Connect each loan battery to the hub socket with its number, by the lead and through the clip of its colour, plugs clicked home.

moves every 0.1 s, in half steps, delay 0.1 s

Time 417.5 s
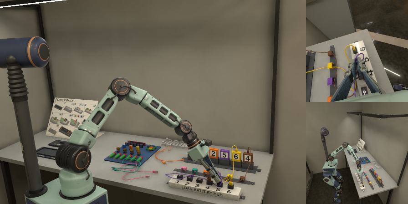C515 R563677570552582475455501411006e456570585

hold
hold
hold
hold
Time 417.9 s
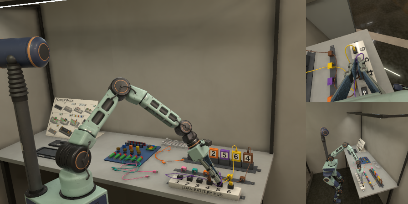C515 R563677570552582475455501411006e456570585

hold
hold
hold
hold
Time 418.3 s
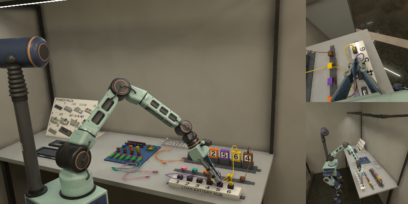C515 R563677570552582475455501411006e456570585

hold
hold
hold
hold
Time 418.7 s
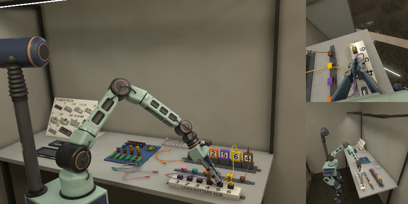C515 R563677570552582475455501411006e456570585

hold
hold
hold
hold
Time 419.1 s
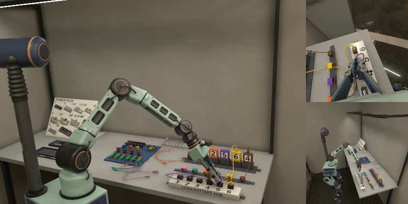C515 R563677570552582475455501411006e456570585

hold
hold
hold
hold
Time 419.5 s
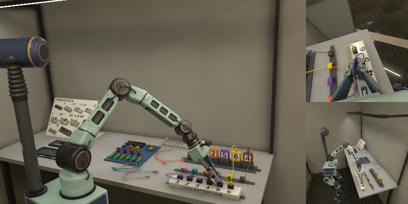C515 R563677570552582475455501411006e456570585

hold
hold
hold
hold
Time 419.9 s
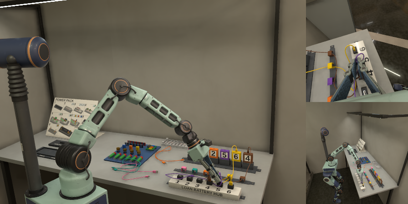C515 R563677570552582475455501411006e456570585

hold
hold
hold
hold
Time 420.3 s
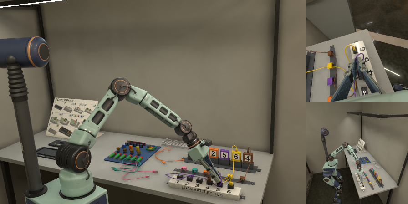C515 R563677570552582475455501411006e456570585

hold
hold
hold
hold
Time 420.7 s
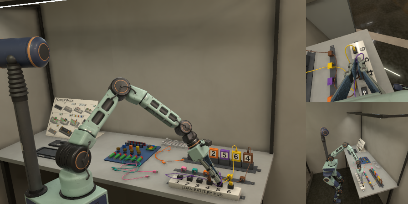C515 R563677570552582475455501411006e456570585

hold
hold
hold
hold
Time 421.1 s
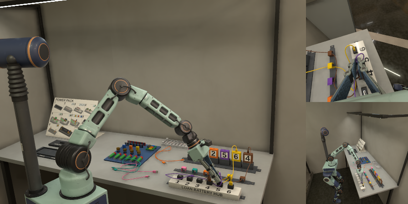C515 R563677570552582475455501411006e456570585

hold
hold
hold
hold
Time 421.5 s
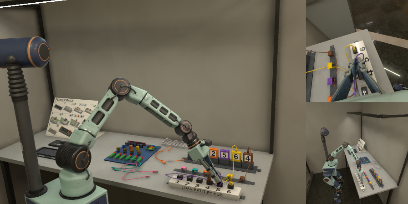C515 R563677570552582475455501411006e456570585

hold
hold
hold
hold
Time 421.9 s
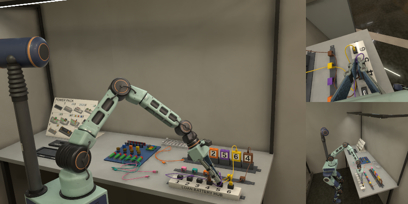C515 R563677570552582475455501411006e456570585

hold
hold
hold
hold
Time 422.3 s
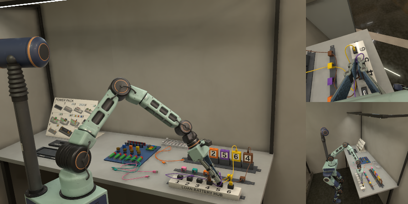C515 R563677570552582475455501411006e456570585

hold
hold
hold
hold
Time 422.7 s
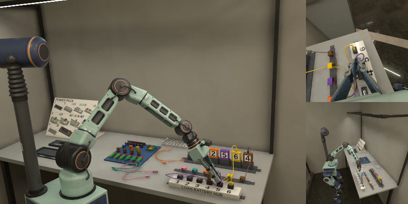C515 R563677570552582475455501411006e456570585

hold
hold
hold
hold
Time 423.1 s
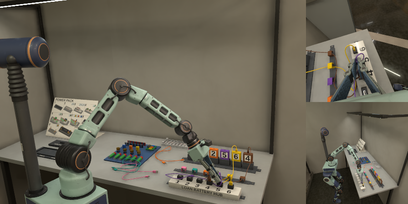C515 R563677570552582475455501411006e456570585

hold
hold
R500502500500500500512
hold
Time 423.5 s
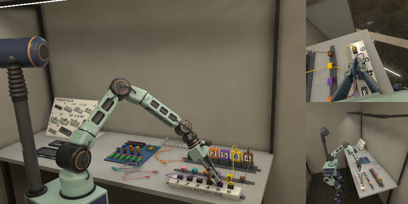C515 R563677570552582475455501411006e456570585

hold
hold
hold
R499494502
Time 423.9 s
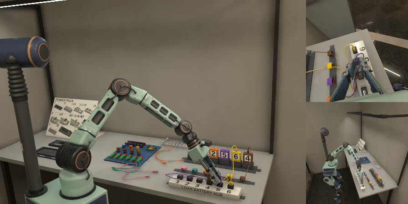C515 R563678570552582475455501411018e456570585

R493488505
R485476508
R477464511
R473450513
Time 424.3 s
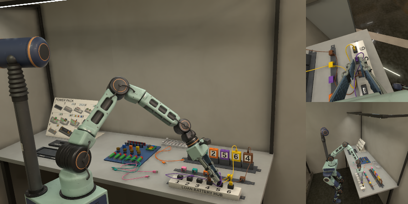C515 R561674571552582475455501411018e451566585

R470438513e458460484
R471436515498492499500e457454473
R474440514500480497500e457450465
R477452514500462494500e460446449
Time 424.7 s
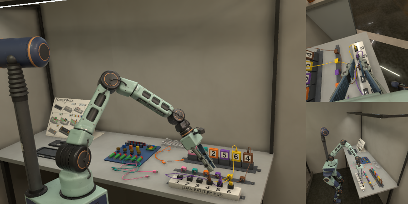C515 R554661574554581477459501409018e442556580

R474466517498444493500e467440426
R474480520498442493500e482446415
R480486517500448494500
R484490515501452496500
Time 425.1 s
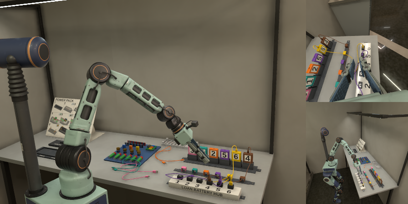C515 R549654578562578499497502400018e437545562

R485494514500458497500
R488496511500466500500
R491500511499472502500
R492500506500474500500
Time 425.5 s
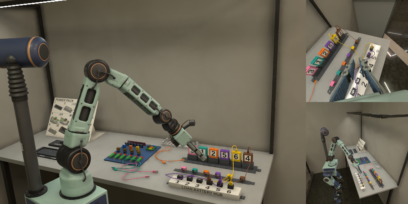C515 R546653580561577517526501404018e441541546

R489504509502474501500e523498438
R492502509500474503500e524502439
R491504513497470503500
R492504512496466505500
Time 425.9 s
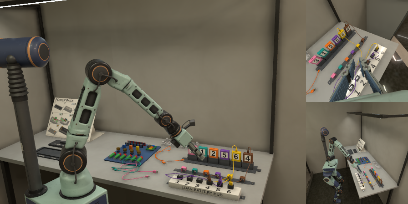C515 R544653582556578528545500411018e446541533

R491506513498464506500e534516434
R491506516498462506500e534520440
R487508524492450509500e544528443
R486508528484434512500e561538452
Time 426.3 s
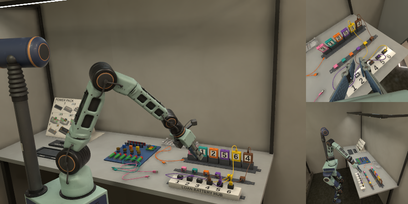C515 R541655586543581540569500427018e454546520

R485510532478428516500e568544477
R485512532473432516500e570546508
R487516533465434512500
R491520529461438505500
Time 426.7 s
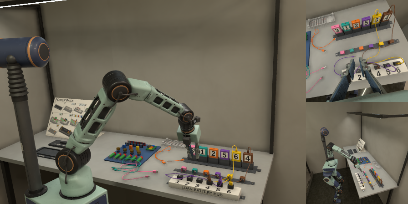C515 R538657592511592538596500472018e469555521

R491524529456440501500
R491526529453442496500
R489526528451444489500
R488526529449446485500
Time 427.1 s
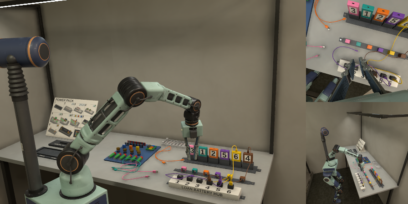C515 R537662599501600507598498518018e477563539

R485526529451446481500
R484528531453446475500
R481528528454446468500
R478530528455446460500e458498578
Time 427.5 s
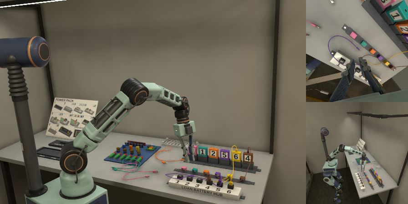C515 R534667605521594474582498557018e473566559

R475532529461450460500e461504572
R475536529470460468500
R479534524479472479500
R484530518489484488500
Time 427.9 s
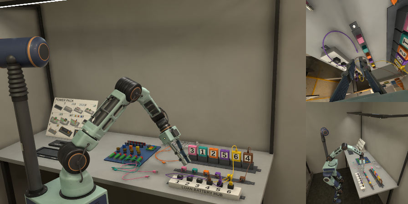C515 R529674611554575463557499582018e466569574

R491518508497494495500
hold
hold
R500500500
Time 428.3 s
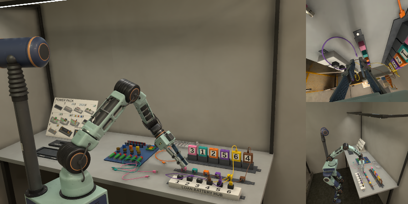C515 R528678613559572463554499584018e466570576

hold
hold
hold
hold
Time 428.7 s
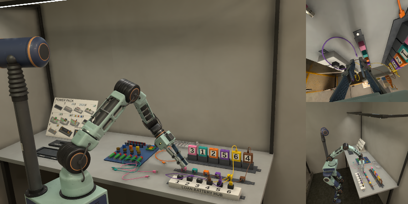C515 R527678613559572463554499584018e466570576

hold
hold
hold
hold
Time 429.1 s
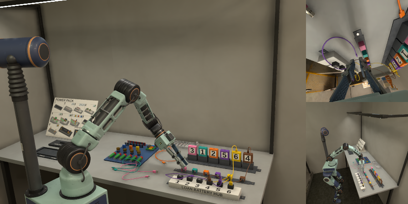C515 R527678613559572463554499584018e466570576

hold
hold
hold
hold
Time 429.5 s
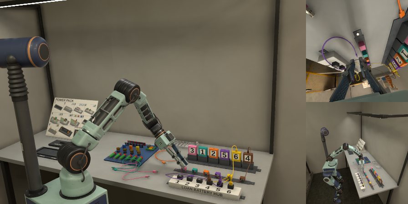C515 R527678613559572463554499584018e466570576

hold
hold
hold
hold
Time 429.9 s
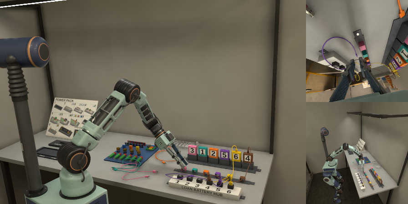C515 R527678613559572463554499584018e466570576

hold
hold
hold
hold
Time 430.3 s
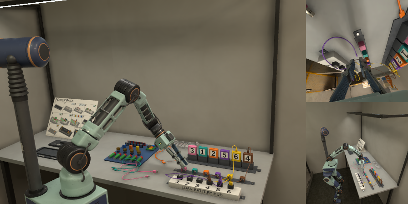C515 R527678613559572463554499584018e466570576

hold
hold
hold
hold
